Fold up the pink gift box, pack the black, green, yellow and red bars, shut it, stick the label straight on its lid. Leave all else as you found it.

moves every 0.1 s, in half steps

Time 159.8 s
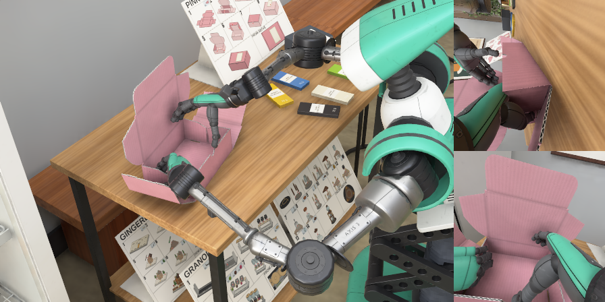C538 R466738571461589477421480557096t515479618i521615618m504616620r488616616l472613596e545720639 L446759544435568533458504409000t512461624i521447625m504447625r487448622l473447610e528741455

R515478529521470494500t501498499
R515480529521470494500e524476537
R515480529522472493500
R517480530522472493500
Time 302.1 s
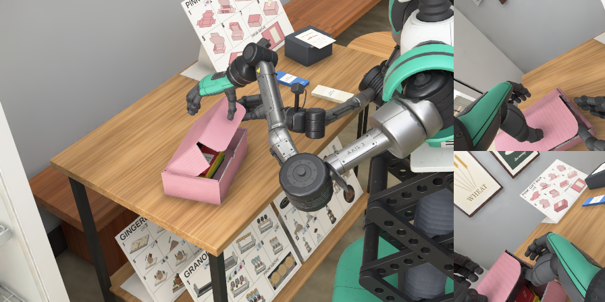C538 R494732582402517491491500600024t515528624i521566625m504566625r488567621l473569609e597742623 L480719565487599505593513466073t515498624i521409625m504409625r488409622l473408608e527701475

R555482556500470500500t500497500i500503500m500503500r500503500l500503500e567478613
R529482582501474502500e555458623 Lt500496500
R502484573508476501500t500497500i500503500m500503500r500503500l500503500
R486484550517476502500
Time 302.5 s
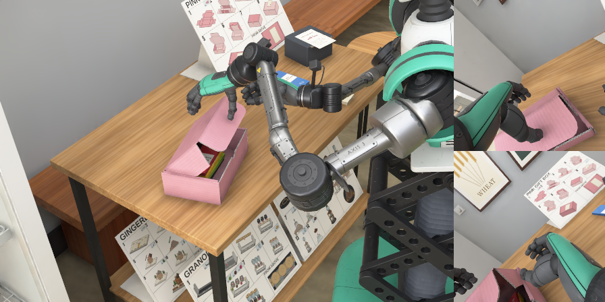C538 R501728595406517471471498596030t514525624i521569625m504569625r487570622l473572609e609735646 L480718565487599505593514466073t515498624i521409625m504409625r488409622l473408608e527702475

R475486530524478504500m500501500r500501500
R471488521527478504500
R467488516528478503500
R466488515529478505500
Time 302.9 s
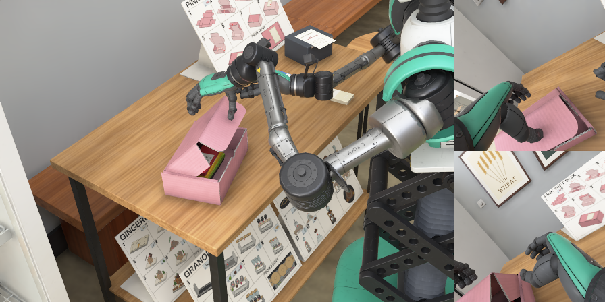C538 R496726600411521459455480587032t514524624i521570625m504570625r487571622l473573609e608727657 L480718565487599505593514466073t515498624i521409625m504409625r488409622l473408608e527701475

R466488515529478505500
R464488513529478505500e485460532 Lt500496501
R464488513527476504500
R463488514527476504500
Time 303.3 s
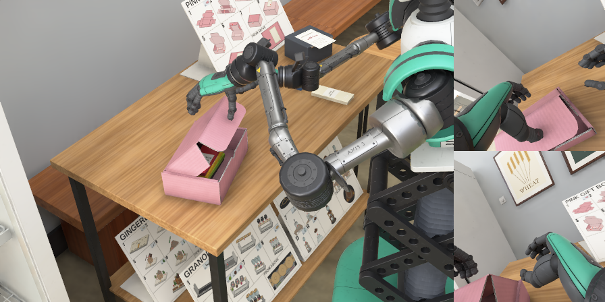C538 R488723602418528450443461572032t514524624i521570625m504570625r487571622l473573609e605719664 L480718565487599505593514466073t515498625i521409625m504409625r488409622l473408608e527701475

R464490513529478505500
R465488510529478505500
R465490507528478503500 Lt500496500
R467490506528478503500
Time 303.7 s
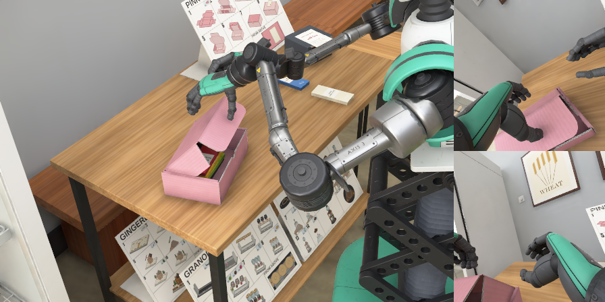C538 R481722604426537443434445551032t514524624i521570625m504570625r487571622l473573609e602713667 L480718565487599505593513466073t515497625i521409625m504409625r488409622l473408608e527701475

R468492502529478505500
R469494497529478505500
R467498491525476503500
R463500486524474501500
